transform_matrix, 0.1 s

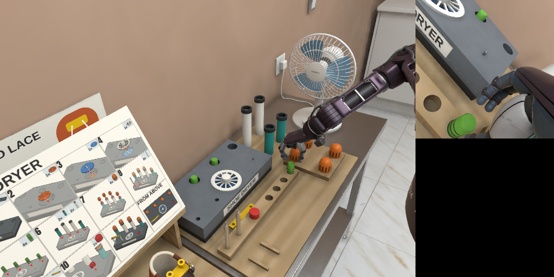R 371 -376 96, 0 0 -100, 99 -16 0, 36, tips 13 14 105, 20 63 105, 5 64 105, -9 34 55, -18 34 49. Base. Camera 322 514 794, 30 -77 -57, -95 -31 -8
matrix: 0.162 0.987 -0.002 0.371 0.987 -0.162 -0.004 -0.376 -0.004 -0.001 -1.000 0.096; gripper: 0.036; thumb: 0.013 0.014 0.105; index: 0.020 0.063 0.105; middle: 0.005 0.064 0.105; ring: -0.009 0.034 0.055; little: -0.018 0.034 0.049
base: 0.000 0.000 0.000

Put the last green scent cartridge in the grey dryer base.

matrix: 0.162 0.987 -0.002 0.373 0.987 -0.162 -0.004 -0.376 -0.004 -0.001 -1.000 0.095; thumb: 0.013 0.015 0.105; middle: 0.005 0.063 0.105
